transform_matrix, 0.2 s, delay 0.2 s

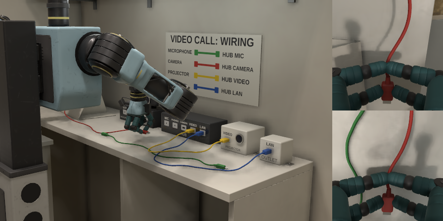R 387 54 886, 4 3 -100, 97 25 5, 0, tips 19 -5 108, 19 7 108, -19 13 108, -19 -13 107. L 337 540 914, 5 6 -100, -100 9 -4, 0, tips 19 4 108, 19 -7 109, -19 -13 108, -19 13 107. Base. Camera -564 -1172 1297, 65 73 -20, 75 -66 0
right matrix: -0.248 0.968 0.041 0.387 0.969 0.247 0.030 0.054 0.019 0.047 -0.999 0.886; gripper: 0.000; thumb: 0.019 -0.005 0.108; index: 0.019 0.007 0.108; middle: -0.019 0.013 0.108; ring: -0.019 -0.013 0.107
left matrix: -0.082 -0.995 0.048 0.337 -0.994 0.085 0.062 0.540 -0.066 -0.042 -0.997 0.914; gripper: 0.000; thumb: 0.019 0.004 0.108; index: 0.019 -0.007 0.109; middle: -0.019 -0.013 0.108; ring: -0.019 0.013 0.107
base: 0.000 0.000 0.000

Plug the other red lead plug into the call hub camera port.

right matrix: -0.492 0.848 0.199 0.393 0.870 0.468 0.155 0.040 0.039 0.249 -0.968 0.978; thumb: 0.019 0.009 0.096; index: 0.019 -0.013 0.089; middle: -0.019 -0.006 0.091; ring: -0.019 0.006 0.091
left matrix: -0.347 -0.920 0.181 0.351 -0.913 0.376 0.159 0.484 -0.215 -0.110 -0.971 0.984; thumb: 0.019 -0.009 0.096; index: 0.019 0.013 0.089; middle: -0.019 0.006 0.090; ring: -0.019 -0.006 0.090
